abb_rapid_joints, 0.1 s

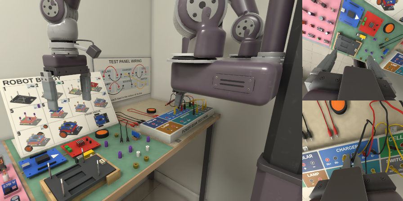R joints -3 24 61 97 1 -13 -1, 362 -175 89, 21 0 -98, 4 -100 0, 12. L joints 41 10 41 103 0 26 -23, 309 401 233, 1 0 -100, 30 -95 0, 94. Torso joints 829. Base. Camera -158 550 358, 68 -68 -27, -70 -71 1
T_ROB_R: MoveAbsJ [-2.8,23.5,60.5,97.1,1.4,-13.3,-0.9], vmax, fine, tool0;
T_ROB_R: g_MoveTo 11.5;
T_ROB_L: MoveAbsJ [40.6,9.7,40.7,102.7,0.3,26.5,-23.3], vmax, fine, tool0;
T_ROB_L: g_MoveTo 94.0;
Set_torso [828.5];
Set_base [0.0,0.0,0.0];

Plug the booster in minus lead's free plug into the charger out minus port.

T_ROB_R: MoveAbsJ [-2.7,21.2,59.3,98.7,1.6,-11.4,-1.2], vmax, fine, tool0;
T_ROB_R: g_MoveTo 10.8;
T_ROB_L: MoveAbsJ [40.6,9.6,40.7,102.8,0.3,26.5,-23.4], vmax, fine, tool0;
